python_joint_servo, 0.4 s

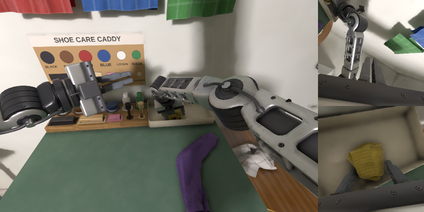R joints 86 -2 -128 29 -88 65 46, 659 -160 818, 31 -36 -88, -17 -93 32, 72. L joints 80 53 -85 116 -125 0 -40, 488 19 1095, 46 -89 0, 32 17 93, 7. Torso joints 376. Base. Head -8 36. Camera 127 -12 1265, 80 -11 -59, -14 -99 0
right.servo_j([1.497, -0.042, -2.226, 0.509, -1.543, 1.137, 0.796])
right.gripper.move(0.072)
left.servo_j([1.402, 0.933, -1.487, 2.024, -2.177, -0.005, -0.704])
left.gripper.move(0.007)
torso.move(0.376)
base.move(0.000, 0.000, 0.000)
head.move(-0.141, 0.629)

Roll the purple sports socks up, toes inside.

right.servo_j([1.582, -0.015, -2.219, 0.635, -1.543, 1.180, 0.855])
right.gripper.move(0.090)
left.servo_j([1.391, 0.934, -1.477, 2.027, -2.300, -0.004, -0.841])
left.gripper.move(0.052)
head.move(-0.142, 0.631)
